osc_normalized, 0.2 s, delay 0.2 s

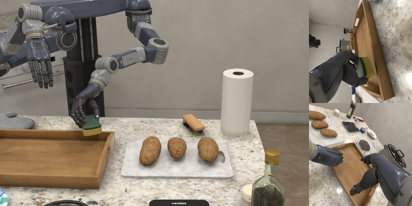R 380 -448 251, 1 1 -100, 95 -32 0, 96, tips 15 -12 123, 21 106 124, 4 106 125, -13 107 122, -28 104 102. L 485 -361 91, 62 -23 -75, 30 95 -5, 42, tips 15 -14 124, 21 -72 126, 4 -70 126, -12 -62 122, -28 -65 109. Camera 1719 -1094 761, -70 60 -39, 65 76 -1

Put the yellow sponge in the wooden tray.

[-0.001, -0.002, -0.001, 0.000, 0.000, 0.000, -1.00, 0.000, 0.000, 0.000, 0.000, 0.000, 0.000, 0.000, 0.000, 0.000, 0.000, 0.000, 0.000, 0.000, 0.000, 0.000, 0.078, -0.059, -0.142, 0.000, -0.001, 0.020, 0.44, 0.000, 0.000, 0.000, 0.000, 0.000, 0.000, 0.000, 0.000, 0.000, 0.000, 0.000, 0.000, 0.000, 0.000, 0.000]
